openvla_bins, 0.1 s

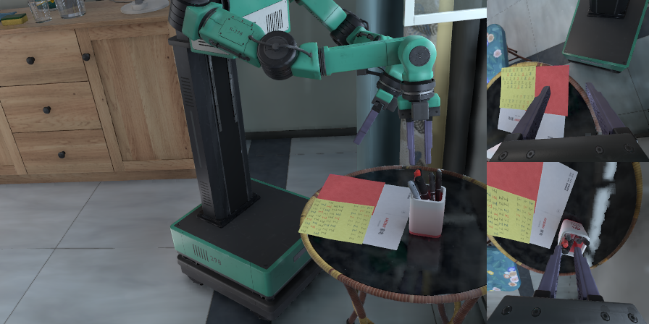R 385 -8 1131, 14 93 33, 97 -6 -23, 21. L 307 -68 1364, -41 82 39, 31 -28 91, 63. Camera 763, -12 -86 -49

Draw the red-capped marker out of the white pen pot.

128 130 129 128 128 127 67 128 128 128 128 128 128 201
